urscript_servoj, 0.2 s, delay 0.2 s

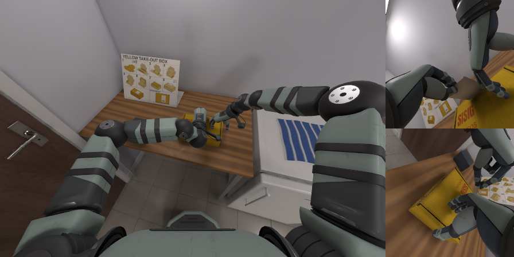R joints 122 22 27 86 7 -31 -86, 558 -145 99, 1 -14 -99, 26 96 -13, 64, tips 13 1 105, 18 78 106, 3 78 105, -11 77 102. L joints 84 13 87 101 43 81 -45, 581 -48 164, 64 -5 -77, -77 7 -64, 0, tips 12 -35 104, 19 -42 104, 6 -44 104, -9 -36 47. Torso joints 758. Base. Head 0 52. Camera 132 -2 634, 62 0 -79, 0 -100 0
servoj([2.1240, 0.3901, 0.4767, 1.5036, 0.1239, -0.5468, -1.4989]) # right
rq_move(53) # right
set_thumb([0.013, 0.001, 0.105]) # right
set_index([0.018, 0.078, 0.106]) # right
set_middle([0.003, 0.078, 0.105]) # right
set_ring([-0.011, 0.077, 0.102]) # right
servoj([1.4682, 0.2270, 1.5141, 1.7688, 0.7561, 1.4114, -0.7790]) # left
rq_move(255) # left
set_thumb([0.012, -0.035, 0.104]) # left
set_index([0.019, -0.042, 0.104]) # left
set_middle([0.006, -0.044, 0.104]) # left
set_ring([-0.009, -0.036, 0.047]) # left
set_torso([0.758])
set_base([0.000, 0.000, 0.0000])
set_head([-0.0007, 0.9000])

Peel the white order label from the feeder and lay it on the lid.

servoj([2.1324, 0.3778, 0.4756, 1.4210, 0.1266, -0.6313, -1.4952]) # right
rq_move(52) # right
set_index([0.018, 0.077, 0.106]) # right
set_middle([0.003, 0.078, 0.106]) # right
set_ring([-0.010, 0.077, 0.103]) # right
servoj([1.4514, 0.2305, 1.4381, 1.8164, 0.7254, 1.4680, -0.7362]) # left
set_thumb([0.014, -0.048, 0.099]) # left
set_index([0.018, -0.035, 0.101]) # left
set_middle([0.005, -0.039, 0.102]) # left
set_ring([-0.009, -0.036, 0.048]) # left
set_base([0.000, 0.000, -0.0002])
set_head([-0.0018, 0.8971])
